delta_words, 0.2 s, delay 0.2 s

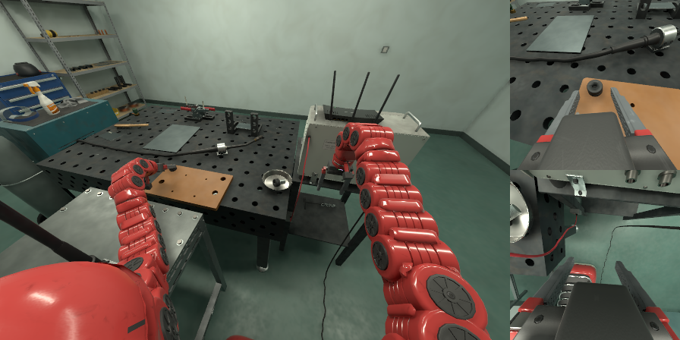R 316 530 486, 0 100 0, 97 0 -26, 80. L -457 564 680, 0 60 80, 100 0 0, 60. Camera 642, 0 65 76, 100 0 0

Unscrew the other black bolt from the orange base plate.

R left 1 down 5 tipaway 0 L down 4 near 1
